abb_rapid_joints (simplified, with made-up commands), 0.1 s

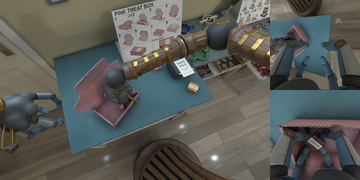R joints 35 62 -105 99 53 -83 16, 622 -82 24, 8 -6 -99, 58 81 0, 62, tips 0 -41 179, 38 0 178, -1 41 179, -43 0 179. L joints 47 84 -99 92 101 -76 -29, 690 201 217, -15 -27 -95, -33 92 -21, 63, tips 0 41 179, 41 0 179, 0 -42 179, -42 0 179. Torso joints 457. Base. Camera 388 53 763, 26 -28 -93, -71 -71 2
T_ROB_R: MoveAbsJ [35.4,61.6,-105.2,98.8,53.4,-82.6,16.0], v10, fine, tool0;
T_ROB_R: g_MoveTo 62.1;
T_ROB_R: Set_thumb [0.0,-40.6,179.1];
T_ROB_R: Set_index [38.5,-0.2,178.0];
T_ROB_R: Set_middle [-0.5,41.0,178.9];
T_ROB_R: Set_ring [-43.0,0.3,178.8];
T_ROB_L: MoveAbsJ [47.2,83.8,-99.4,91.8,101.0,-76.0,-29.5], v10, fine, tool0;
T_ROB_L: g_MoveTo 63.4;
T_ROB_L: Set_thumb [0.0,41.5,179.0];
T_ROB_L: Set_index [40.9,0.3,178.6];
T_ROB_L: Set_middle [0.4,-41.5,178.9];
T_ROB_L: Set_ring [-41.5,-0.2,179.3];
Set_torso [457.0];
Set_base [0.0,0.0,0.0];

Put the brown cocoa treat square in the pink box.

T_ROB_R: MoveAbsJ [35.4,61.6,-105.2,98.8,53.3,-82.5,16.1], v10, fine, tool0;
T_ROB_R: g_MoveTo 62.7;
T_ROB_R: Set_thumb [0.0,-41.1,179.0];
T_ROB_R: Set_index [45.8,-0.3,179.0];
T_ROB_R: Set_middle [-0.5,41.7,178.9];
T_ROB_R: Set_ring [-42.4,0.3,178.8];
T_ROB_L: g_MoveTo 63.5;
T_ROB_L: Set_index [41.2,0.5,178.6];
T_ROB_L: Set_middle [0.4,-41.7,178.8];
T_ROB_L: Set_ring [-41.7,-0.2,179.3];
